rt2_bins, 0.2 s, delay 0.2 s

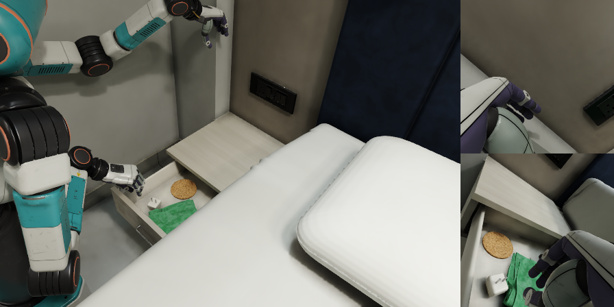R 391 -49 148, 16 -9 -98, 85 -49 19, 10, tips 15 36 122, 21 64 123, 4 58 123, -13 59 119, -28 63 108. L 820 1 512, 25 0 -97, -97 0 -25, 59, tips 15 -10 122, 21 -85 123, 4 -85 123, -13 -86 120, -27 -87 105. Camera 28 -778 1035, 55 48 -69, 69 -73 4

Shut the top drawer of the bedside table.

0 106 130 126 127 127 128 253 128 131 128 128 126 127 128 127 128 128 127 128 128 125 127 128 128 128 128 128 128 92 128 128 128 128 128 128 128 128 128 128 128 128 128 128 128
